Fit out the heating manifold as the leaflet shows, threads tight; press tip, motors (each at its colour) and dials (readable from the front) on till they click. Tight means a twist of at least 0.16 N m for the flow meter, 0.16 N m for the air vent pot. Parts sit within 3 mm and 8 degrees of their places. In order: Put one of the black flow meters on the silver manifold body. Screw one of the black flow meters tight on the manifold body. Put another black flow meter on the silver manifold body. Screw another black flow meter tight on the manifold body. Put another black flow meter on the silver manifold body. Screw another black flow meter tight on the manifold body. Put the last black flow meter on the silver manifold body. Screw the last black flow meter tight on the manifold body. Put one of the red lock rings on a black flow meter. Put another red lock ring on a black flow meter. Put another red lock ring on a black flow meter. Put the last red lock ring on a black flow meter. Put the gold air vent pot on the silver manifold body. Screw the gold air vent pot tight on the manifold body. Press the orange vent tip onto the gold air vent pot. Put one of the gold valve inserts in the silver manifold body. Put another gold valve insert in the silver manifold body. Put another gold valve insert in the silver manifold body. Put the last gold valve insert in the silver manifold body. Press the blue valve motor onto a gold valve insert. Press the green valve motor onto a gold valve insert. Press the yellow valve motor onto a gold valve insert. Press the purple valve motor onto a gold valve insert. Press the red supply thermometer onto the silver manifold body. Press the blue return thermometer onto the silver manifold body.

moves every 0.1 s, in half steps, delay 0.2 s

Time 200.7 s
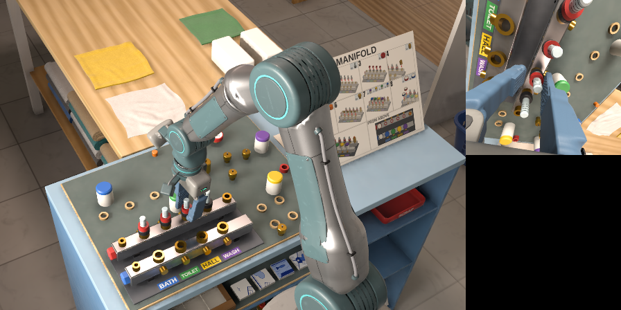C545 R481771478492599509434488574032e529635426

R502458501
R501450498
R504454501500500500497
R516472512501498498500
R535490527502496497500
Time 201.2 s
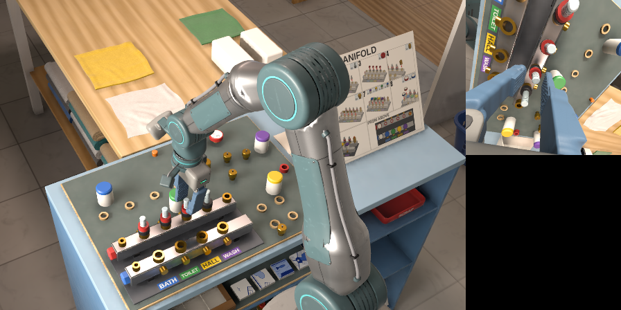C545 R481763479492599509434488574032e532633422

R557498547505494497507
R575498563508492496500
R586496571508490496500
R591496575508488494500
R591498578508488494500
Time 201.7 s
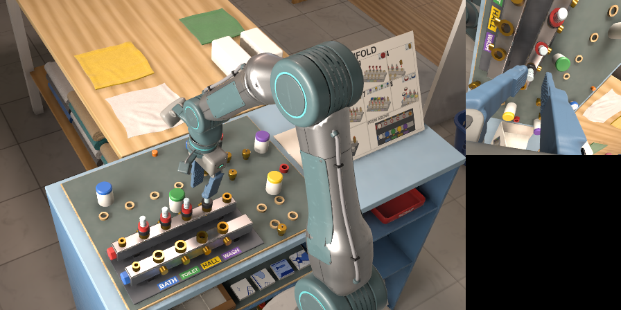C545 R494760491493599513430486570029e539632424

R589500577510490495500
R591504576511490494500
R590510574510490493500
R588532576510490493500
R590556575511490495500
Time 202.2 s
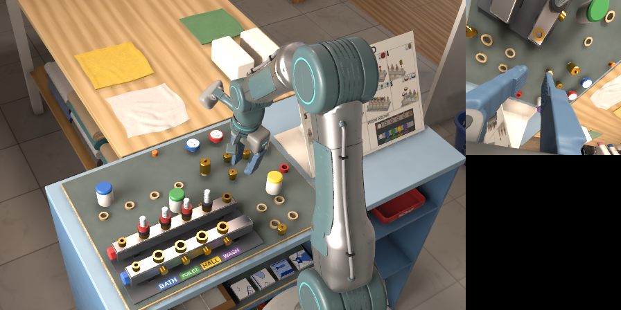C545 R516760510495598518423485562029e544634431

R586574573510490496500
R578578564509490495500
R557568548507492496500
R536550528506496498500
R516526510
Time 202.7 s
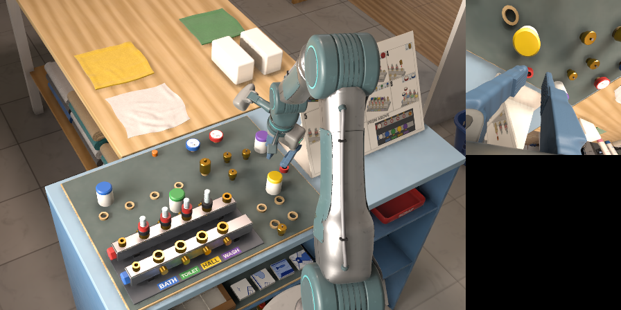C545 R541778531497597525416484552029e552645453

R504508502
R500500497
hold
hold
hold
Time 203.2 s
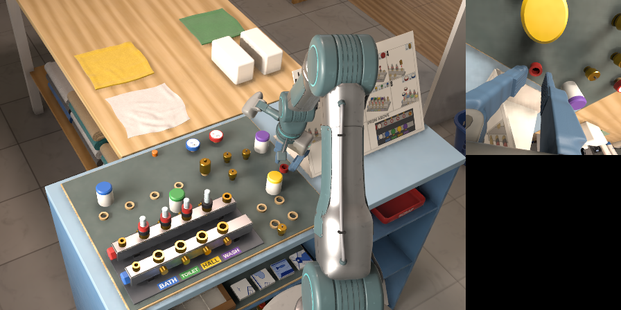C545 R544783534497596527416483551029e552648456

hold
hold
R497498497
hold
hold
R499496496
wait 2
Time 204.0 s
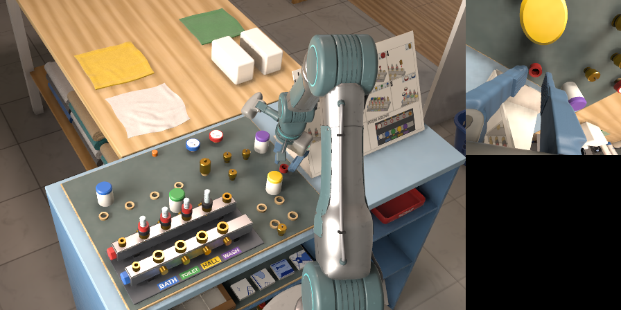C545 R544784534498596527416483551029e552648456

R499500498
R499504498
R499512496502500499500
R499514496
R499510496
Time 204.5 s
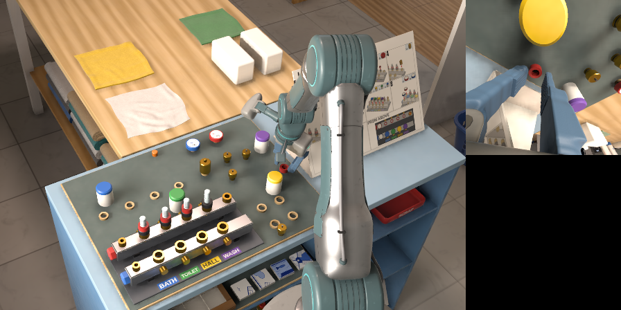C545 R544785534498596528416483551029e552648457

R500504497
R502502496
hold
hold
R500498497500500500487
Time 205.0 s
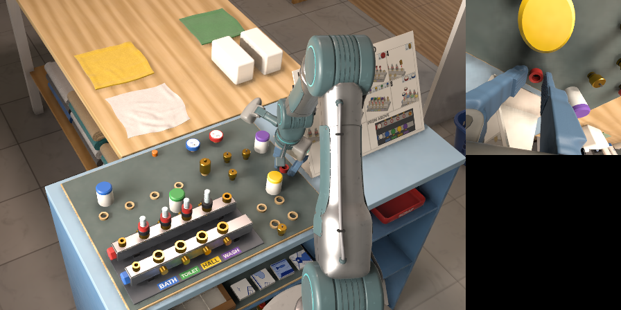C545 R544787533498596528416483551029e552649458

hold
hold
hold
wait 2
R499474498
R497446497
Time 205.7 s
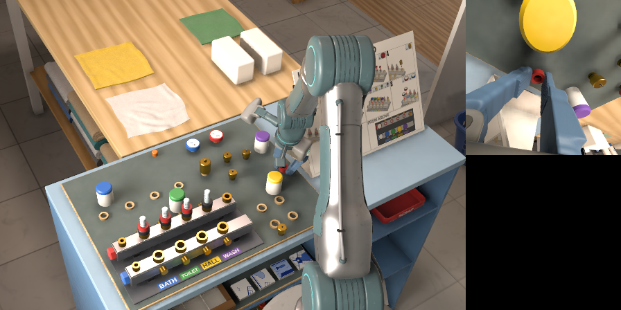C545 R544788533498596528416483551022e552649458

R494416492501498502500
R487398484500496500500
R465394466500488500500
R441406445500482500500
R422438426500478500500
